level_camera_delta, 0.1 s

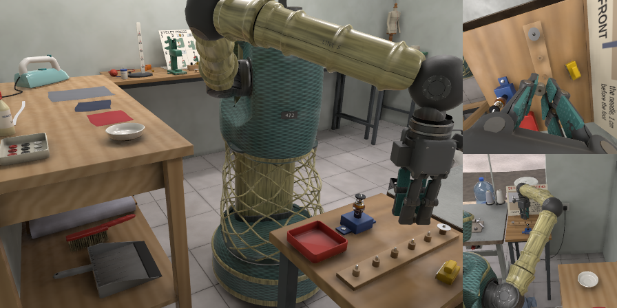R 324 336 543, 0 100 0, -4 0 -100, 18. Base. Camera 420, 0 38 93, 100 1 0

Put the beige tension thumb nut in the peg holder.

R506516493499549500492 B500500500
